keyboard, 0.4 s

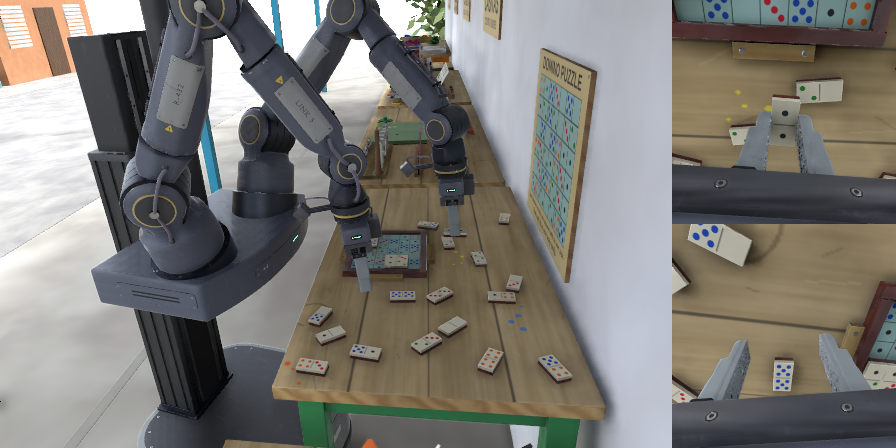R 14 461 789, 10 99 1, -5 0 100, 61. L 220 456 956, 9 100 -1, 21 0 98, 22. Base. Camera 518, -3 41 91, 100 8 0

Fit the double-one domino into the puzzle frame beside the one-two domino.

R> a32 s55 i1 e34 j3 L> a93 s26 q1 x22
